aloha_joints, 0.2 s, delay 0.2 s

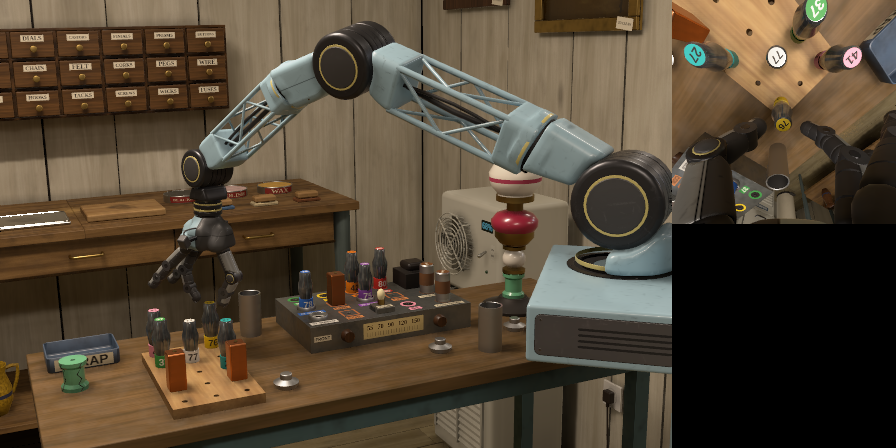R joints 9 60 -14 64 15 54 -16, 901 -237 138, 5 0 -100, 99 -14 5, 46, tips 0 -36 176, 30 125 157, 0 33 178, -30 121 161. Torso joints 562. Base. Camera 44 1346 669, 33 -92 -21, -94 -33 -3
[0.158, 1.054, -0.236, 1.122, 0.269, 0.942, -0.283, 0.30, 0.000, -0.036, 0.176, 0.030, 0.125, 0.157, 0.000, 0.033, 0.178, -0.030, 0.121, 0.161, 0.562, 0.000, 0.000, 0.000]

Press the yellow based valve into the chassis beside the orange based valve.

[0.163, 1.078, -0.228, 1.121, 0.272, 0.923, -0.287, 0.19, 0.000, -0.027, 0.176, 0.030, 0.125, 0.156, 0.000, 0.024, 0.178, -0.030, 0.124, 0.157, 0.562, 0.000, 0.000, 0.000]
